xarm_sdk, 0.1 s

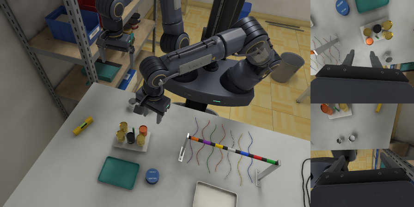R 289 -395 247, 0 0 -100, 0 -100 0, 110. L 460 -203 171, 0 0 -100, -32 -95 0, 48. Camera 864 -109 775, -61 -13 -78, -25 97 4
right.set_servo_cartesian([289.2, -395.4, 246.8, -179.9, 0.1, 0.1])
right.set_gripper_position(850)
left.set_servo_cartesian([459.8, -203.4, 170.7, -179.8, 0.3, -18.8])
left.set_gripper_position(371)

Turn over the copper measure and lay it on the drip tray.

right.set_servo_cartesian([289.4, -395.3, 246.8, -179.9, 0.1, 0.1])
left.set_servo_cartesian([463.1, -227.9, 140.8, -179.9, -0.1, -22.8])
